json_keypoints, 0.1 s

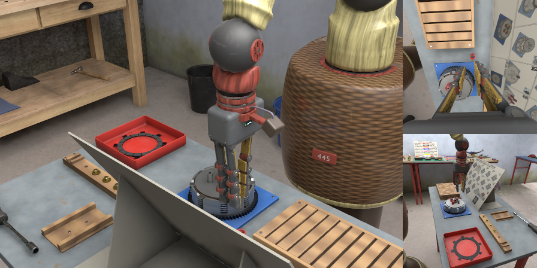R 546 -37 103, -1 0 -100, 98 -17 -1, 24. Camera 1154 331 620, -71 -51 -49, -57 82 -3
{"arm": {"points": [547.2, -36.4, 222.7, 524.1, -32.8, 103.0, 567.2, -40.4, 102.4]}}

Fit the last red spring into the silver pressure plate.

{"arm": {"points": [559.1, -21.1, 195.3, 536.8, -16.7, 75.4, 579.9, -24.2, 75.1]}}
